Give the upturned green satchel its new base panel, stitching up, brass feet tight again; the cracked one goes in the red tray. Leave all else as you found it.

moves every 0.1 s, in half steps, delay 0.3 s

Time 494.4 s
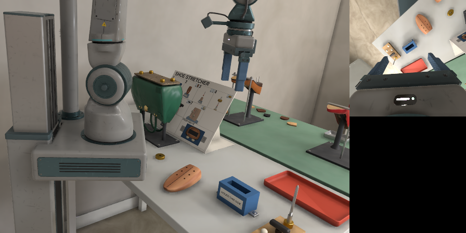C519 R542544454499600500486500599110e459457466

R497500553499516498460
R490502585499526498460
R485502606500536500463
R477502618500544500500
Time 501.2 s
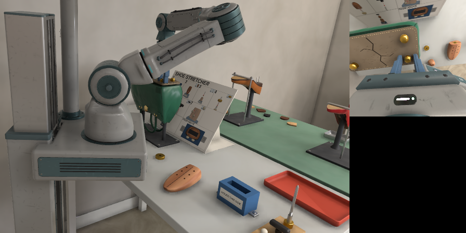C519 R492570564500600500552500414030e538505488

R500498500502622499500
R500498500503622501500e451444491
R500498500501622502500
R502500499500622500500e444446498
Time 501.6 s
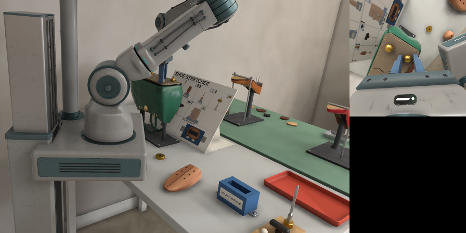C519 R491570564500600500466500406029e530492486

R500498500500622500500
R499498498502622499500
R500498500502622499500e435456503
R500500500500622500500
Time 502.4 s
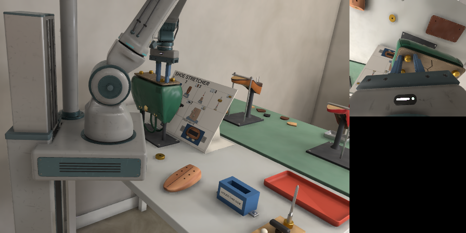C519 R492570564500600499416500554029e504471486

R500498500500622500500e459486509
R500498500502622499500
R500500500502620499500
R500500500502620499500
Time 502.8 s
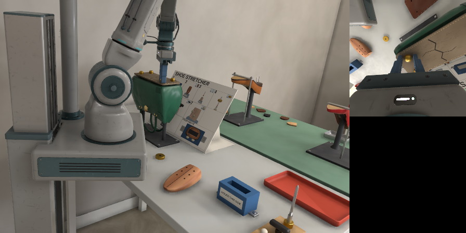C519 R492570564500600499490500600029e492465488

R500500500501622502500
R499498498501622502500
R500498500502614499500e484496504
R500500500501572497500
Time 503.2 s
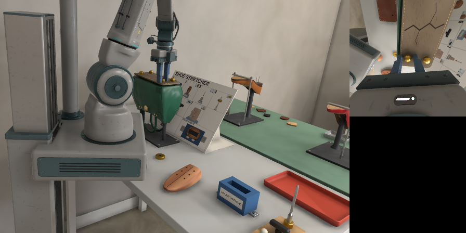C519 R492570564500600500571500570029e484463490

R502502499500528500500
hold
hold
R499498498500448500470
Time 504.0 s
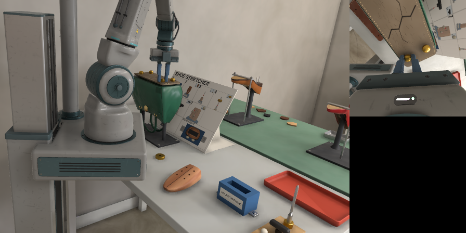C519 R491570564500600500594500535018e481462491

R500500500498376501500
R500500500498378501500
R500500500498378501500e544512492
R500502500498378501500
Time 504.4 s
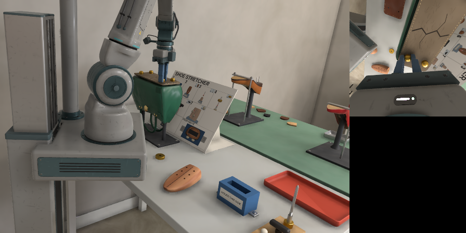C519 R491570564500600500531500595018e486464489

R500502500498378501500e557522491
R500502500498378501500
R500502500498378501500e565532492
R500502500500378500500e570538493
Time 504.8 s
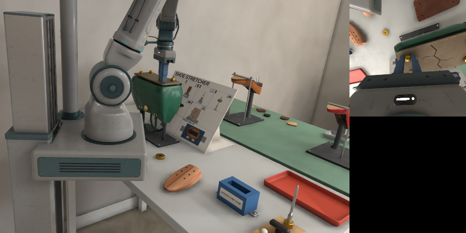C519 R491570564500600500445500584018e494466487

R500502500500378500500
R500502500500378500500e570548497
R500502500499378498500
R500502500499378498500e565558503
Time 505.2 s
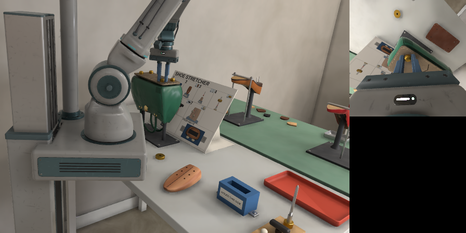C519 R491570564500600500400500510018e507473485

R500502500498378501500
R500502500498378501500
R500502500500378500500e553562510
R500502500500378500500
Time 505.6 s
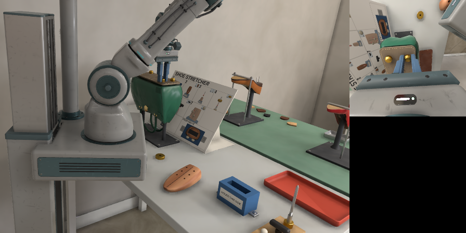C519 R492569564500600500430500428018e521483485

R500502500500378500500e544564513
R500502500500378500500
R500502500498394501515e529554515
R500502500500478500512
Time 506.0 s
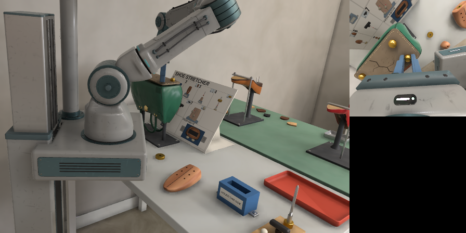C519 R492569564500600500512500401018e532496486

R500504500500568500500e483470496
R497500499500612500500
R497500499500622500500e462440489
R500500500500622500500
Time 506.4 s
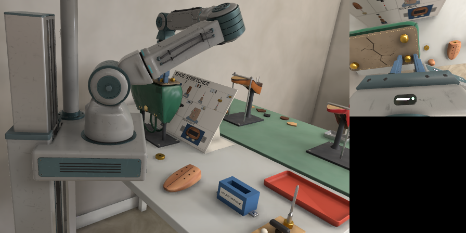C519 R492570564500600500551500414030e538505488

R500498500500622500500e451442491
R500498500502622499500
R500498500502622499500e446444493
R501498497501622502500
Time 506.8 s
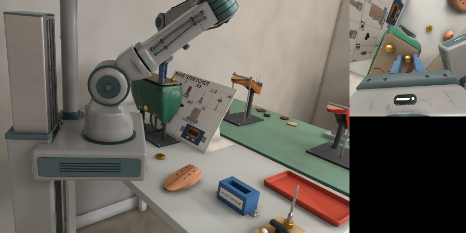C519 R492570564500600500466500406030e530492486

R500500500501622502500
R500500500500622500500e435450503
R498498501500622500500
R502498499502622499500
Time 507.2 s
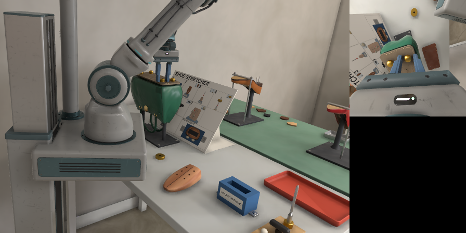C519 R492570563500600500405500468030e518480485

R500498500502622499500e438466505
R499498498502622499500
R500500500501622502500
R500500500501622502500
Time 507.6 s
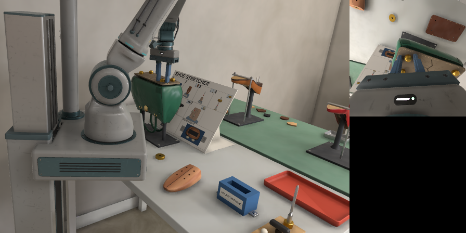C519 R492570564500600500416500554030e503470486

R500500500502620499500e460486507
R500498500502620499500
R499498498500622500500
R500498500500622500500
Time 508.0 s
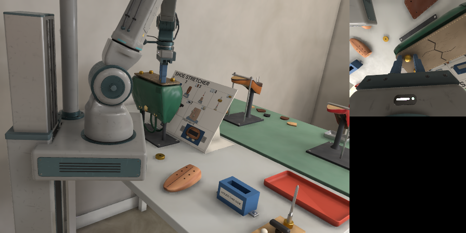C519 R492570564500600500490500600030e491465488

R500500500502622499500
R502500499502622499500
R500500500503614501500
R500500500501572502500
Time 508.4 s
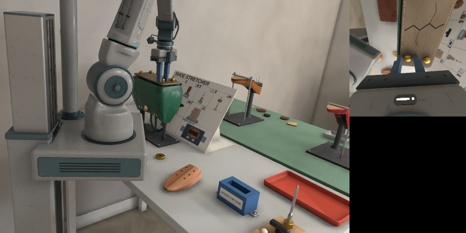C519 R492570564500600500571500570030e484463490

R499500498500526500500
hold
hold
R500500500500500500500
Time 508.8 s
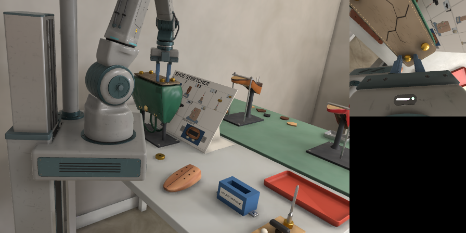C519 R491570564500600500599500513030e479462491

hold
R500500500500474500470e512502498
R500500500500426500500
R502500499498390501500
R502500499497378499500
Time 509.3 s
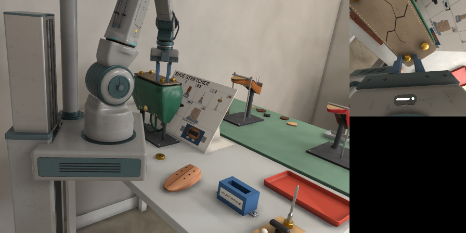C519 R492570564500600500599500511030e479462491

R502500499500378500500e529508493
R502500499500378500500
R502500499500378500500e538510492
R500500500499378498500
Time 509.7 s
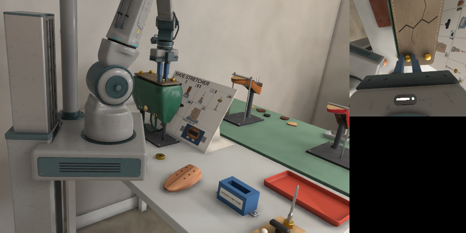C519 R491570564500600500570500572018e483463490

R500500500499378498500e546516491
R500500500497378499500
R500502500498378501500
R500502500498378501500e561530492
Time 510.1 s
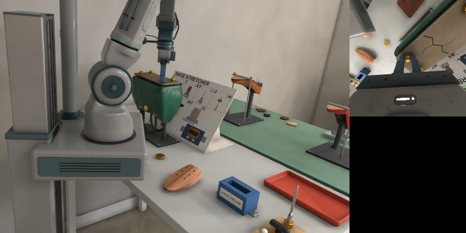C519 R491570564500600500499500600018e490465488

R500502500498378501500
R500502500498378501500e571540494
R500502500500378500500
R500502500500378500500e570550497
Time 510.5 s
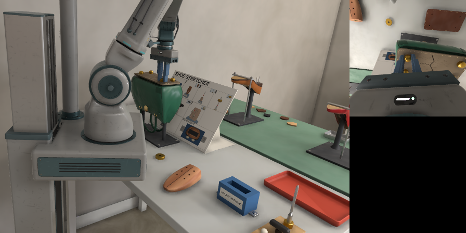C519 R491569564500600500415500552018e502470486

R500502500500378500500
R500502500500378500500e565558503
R500502500500378500500
R500502500498378501500e555562509
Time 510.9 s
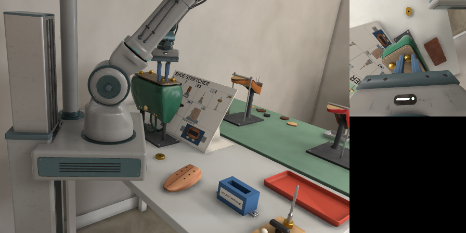C519 R492569564500600500406500466018e516479485

R500502500497378499500
R500502500500378500500e545564513
R500502500500378500500
R500502500500378500500e538564515
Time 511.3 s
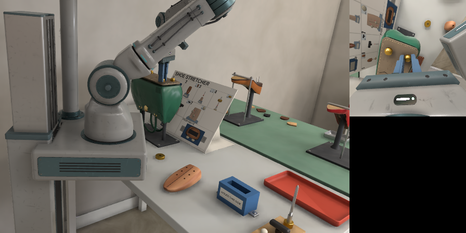C519 R492569564500600500468500405018e528491486

R500502500500430500514
R500502500500526500511
R497502499500596500500e471454492
R497500499500620500500
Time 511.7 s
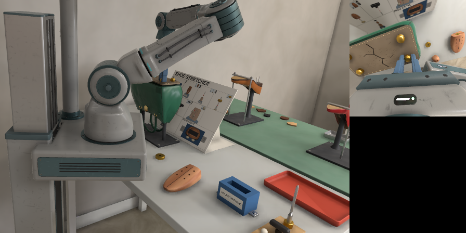C519 R492569564500600500544500410018e537504488

R499500498501622502500
R500498500501622502500e455440489
R499498498500622500500
R500500500500622500500e447442495
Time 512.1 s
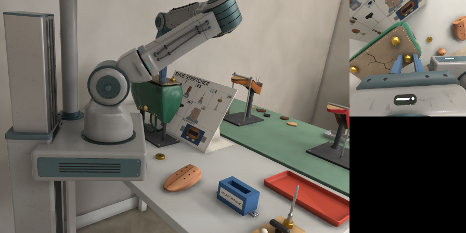C519 R491570563500600500521500402029e533497487

R500500500502622499500
R500500500502622499500e441448497
R500498500500622500500
R500498500501622502500
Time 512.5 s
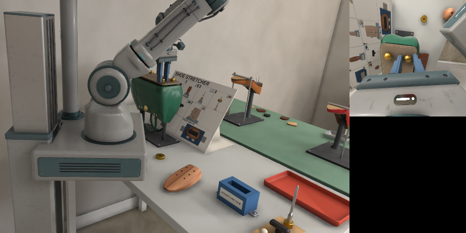C519 R492570564500600500429500430029e522484485

R500498500501622502500e435458503
R499500498502622499500
R502500499500622500500e441470508
R500498500500622500500
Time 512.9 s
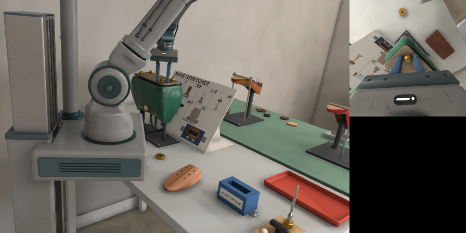C519 R492570564500600500401500512029e509473486

R500498500502622499500
R500498500502620499500e455482506
R499500498501620502500
R502500499501622502500
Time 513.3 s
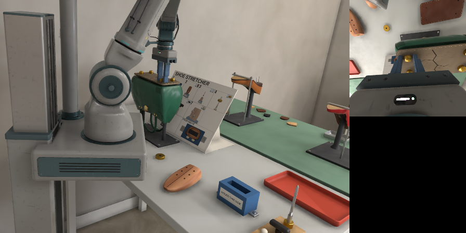C519 R492570564500600499448500585029e496467487

R500498500502622499500
R498498501502622499500
R499500498500622500500e478496504
R502500499500622500500
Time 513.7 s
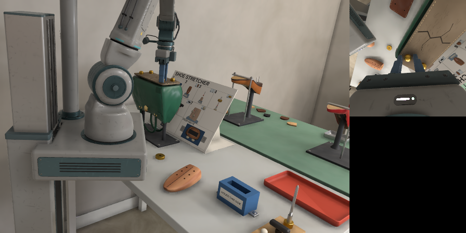C519 R492570564499600500534501594029e487464489

R502500499500596500500
R500500500502548499500
R500500500
R500500500500500500500
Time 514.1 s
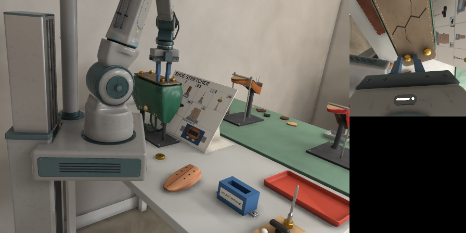C519 R492570563500600500595500532029e481463490

hold
R500500500500472500470
R499500498500426500500
R502500499500392500500e523504493
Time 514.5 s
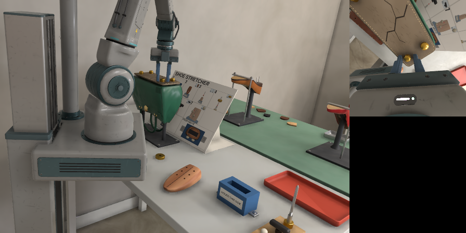C519 R492570564500600500599500511029e480462491

R501500497497378499500
R502500499497376499500
R502500499498378501500e533508492
R502500499498378501500
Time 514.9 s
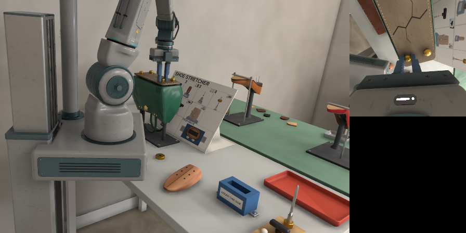C519 R491570564500600500590500545018e482463490

R500500500498378501500e541512491
R500500500500378500500
R500500500500378500500e552518491
R500500500499378498500
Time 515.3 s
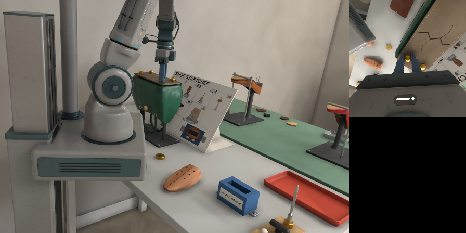C519 R491569564500600500510500600018e488464489

R500502500498378501500e563530491
R500502500498378501500
R500502500500378500500e568540493
R500502500500378500500
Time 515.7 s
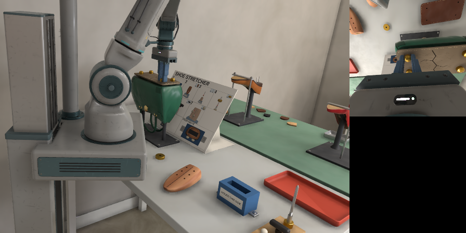C519 R491569564500600500428500570018e498468486

R500502500500378500500e570550499
R500502500499378498500
R500502500500378500500e563558504
R500502500500378500500
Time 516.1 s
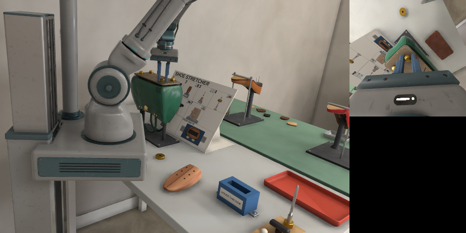C519 R492569564500600500401500487018e512476485

R500502500500378500500e557564508
R500502500499378498500
R500502500500378500500e545564513
R500502500498378501500
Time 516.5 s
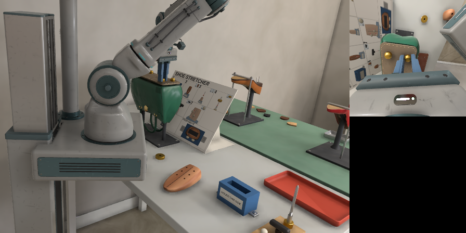C519 R492569564500600500448500415018e525487485

R500502500498378501500e538564515
R500502500500432500515
R500502500500526500512
R497502499500596500500e471452492
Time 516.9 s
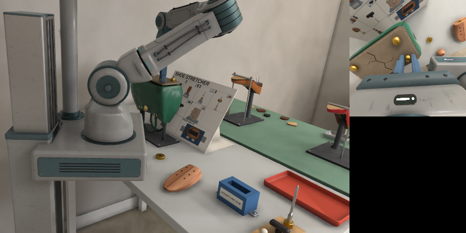C519 R492569564500600500534500406018e535500487

R497500499500620500500
R499500498500622500500e460440490
R500498500500622500500
R500498500500622500500
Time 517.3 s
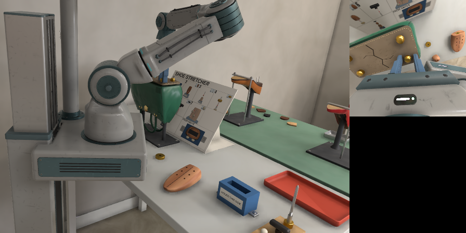C519 R492569564500600500532500405030e535500487

R500500500502622499500e446444493
R500500500502622499500
R501500497501622502500
R500498500501622502500e437450498
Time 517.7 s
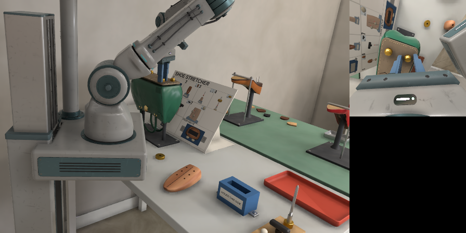C519 R492569564500600499446500416030e525487486

R500498500502622499500
R500498500502622499500e436458505
R499498498500622500500
R499500498501622502500
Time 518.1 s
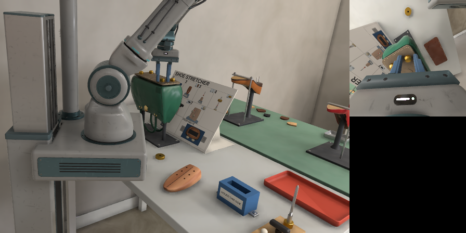C519 R492570563500600500402500479030e512476485

R500500500500622500500e443476507
R500498500500622500500
R502498499502622499500
R500498500502620499500
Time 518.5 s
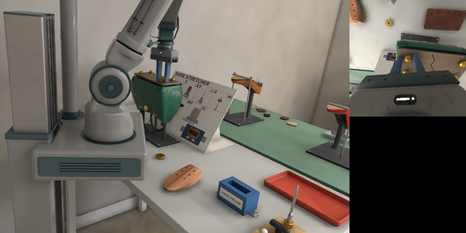C519 R492570563500600500430500572030e498468487

R498500501502620499500e469490508
R500500500503622501500
R502500499501622502500
R499498498500622500500
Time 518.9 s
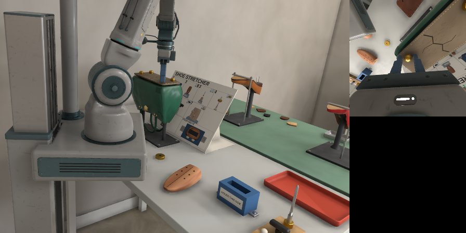C519 R491569563500600500512500599030e487464489

R500500500500622500500
R500500500502596499500
R500500500502548499500
R500500500500512500500
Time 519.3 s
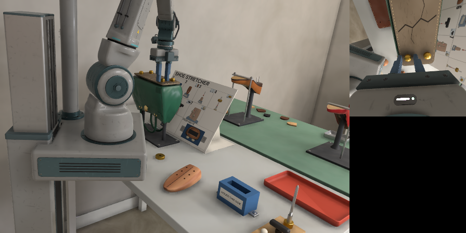C519 R492569563500600500585500552030e482463490

hold
hold
R499498498500450500470e513502495
R499498498500402500500
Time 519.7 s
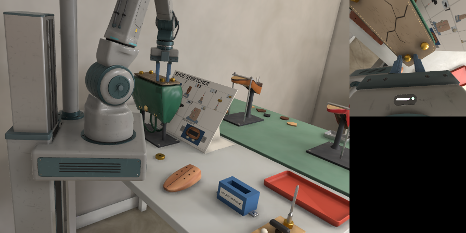C519 R492569564500600500599500511030e479462491

R502500499500380500500
R500500500499378498500
R500500500497378499500e532508494
R500500500498378501500
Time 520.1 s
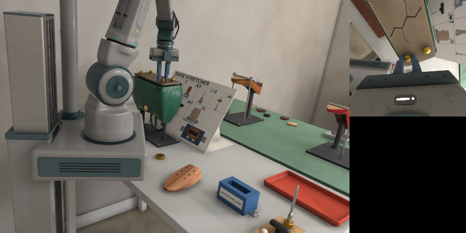C519 R491569564500600500590500544019e481462490

R500500500498380501500
R500502500498380501500e542514492
R500502500498378501500
R500502500498378501500e557522491
